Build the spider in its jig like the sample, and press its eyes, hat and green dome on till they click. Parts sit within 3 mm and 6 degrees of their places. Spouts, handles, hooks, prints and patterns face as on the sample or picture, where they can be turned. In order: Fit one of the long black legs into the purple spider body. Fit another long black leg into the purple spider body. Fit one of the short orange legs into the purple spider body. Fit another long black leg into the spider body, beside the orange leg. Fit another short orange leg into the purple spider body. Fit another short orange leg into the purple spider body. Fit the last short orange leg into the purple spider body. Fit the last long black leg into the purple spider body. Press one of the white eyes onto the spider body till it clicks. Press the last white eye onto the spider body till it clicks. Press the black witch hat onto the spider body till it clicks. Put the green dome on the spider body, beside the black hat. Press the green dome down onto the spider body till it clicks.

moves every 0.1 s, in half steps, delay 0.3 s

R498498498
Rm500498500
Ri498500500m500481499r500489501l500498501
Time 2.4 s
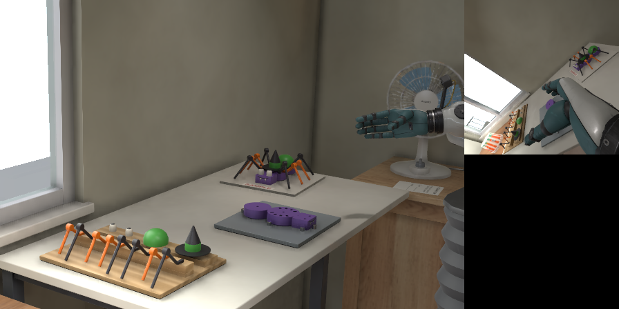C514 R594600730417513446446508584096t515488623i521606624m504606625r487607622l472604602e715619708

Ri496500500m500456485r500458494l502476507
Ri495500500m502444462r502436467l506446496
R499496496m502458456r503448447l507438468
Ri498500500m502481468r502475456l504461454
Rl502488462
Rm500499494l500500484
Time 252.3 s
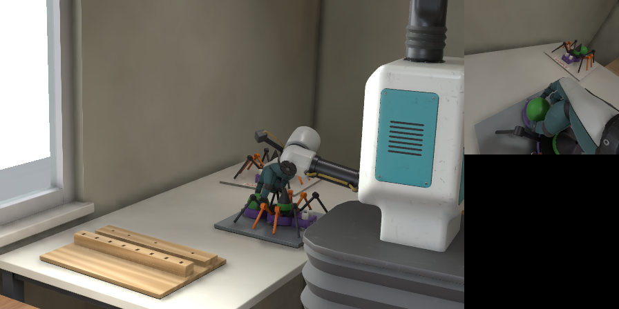C514 R522654734461592497491500600034t515514624i515580625m506545563r490543556l478542551e609625665

Rt500506500i500494500
Rt499500500i500499500
Rt500498500i500502500
Rt500496500i500504500
Rt500493500i500507500m500499503r500499502l500499501
Rt500493500i500507500m500499506r500498506l501497503
R498496496t500496500i500503500r500499504l500499504
Rt499499500m500500506r500499503l500499503
Rm500500505r500499505l501499505
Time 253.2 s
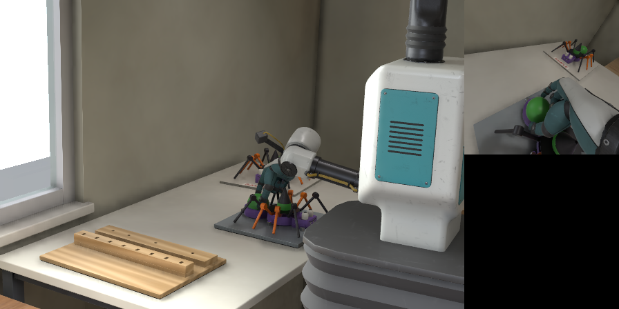C514 R522655734461592497492500600042t516508625i516586626m506545565r490542557l478542551e609625665

Rm500499505
Rr500500504l501499504
Rr500500502
R500488500r500501502
R500472500
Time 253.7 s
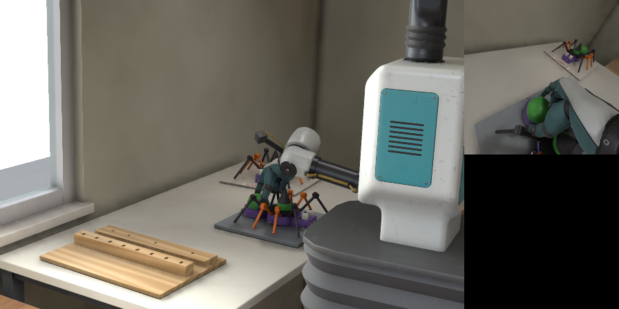C514 R522654734461592497492500600044t515506625i516588626m506544573r490540564l479539558e609625665

R500446498r500501502
R499424496r500500501
R495400495
R491382491r500500499
R482372482r500500499
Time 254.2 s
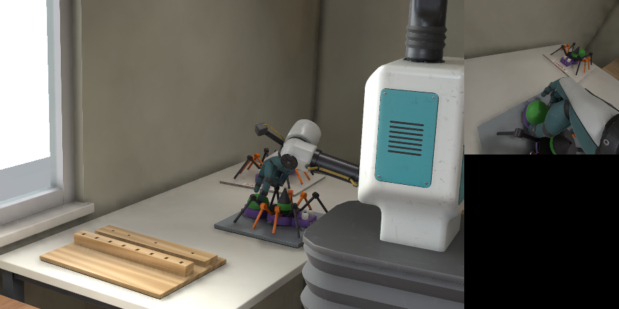C514 R522648734461592497492500600044t515506625i516588626m506543574r490541567l479539559e609624667

R472374473
R452394460
R430422443
R414468430
R412520427500500500500
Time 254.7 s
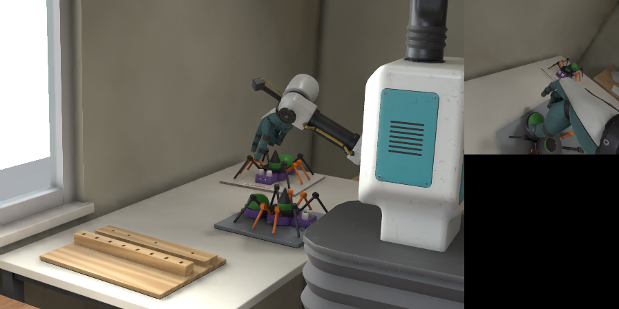C514 R518619730461592497492499600044t515506625i516588626m506543574r490540566l479539559e604616676

R430564441
R454588460
R479588479
R495570491
R499538496
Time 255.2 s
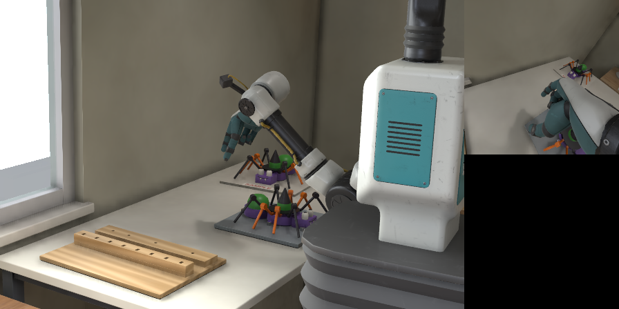C514 R498620715461592497492500600044t515506625i516588626m506543574r490540566l479539559e571626658

R499516496
hold
hold
hold
hold
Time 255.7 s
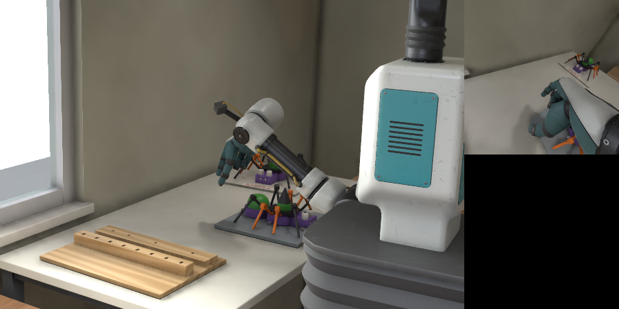C514 R497633714461592497492500600044t515506625i516588626m506543574r490540566l479539559e573632649

hold
R502494498
hold
R502494498
hold
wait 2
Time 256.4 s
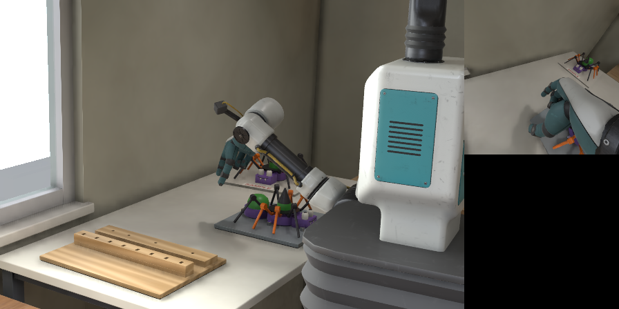C514 R497633714461592497492500600044t515506625i516588626m506543574r490540566l479539559e573632649

R497482494500502500500
R491468489500506500500
R470460472500514500500
R450462456500524500500
R429472439500534500500
R420482430500542500500
R423492431500540500500
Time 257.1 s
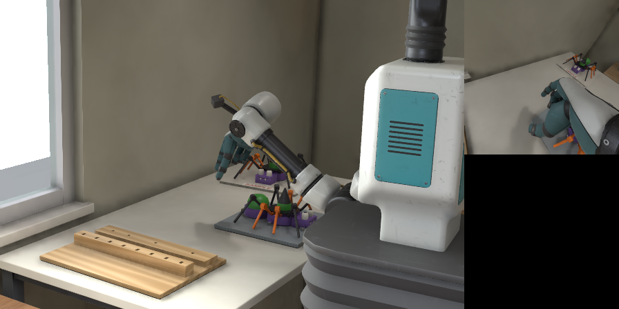C514 R495628712461592499496500600044t515506625i516588626m506543574r490540566l479539559e567630647

R432496440500534500500
R452502458502524500500
R472506473502516500500
R488504487
R497500494
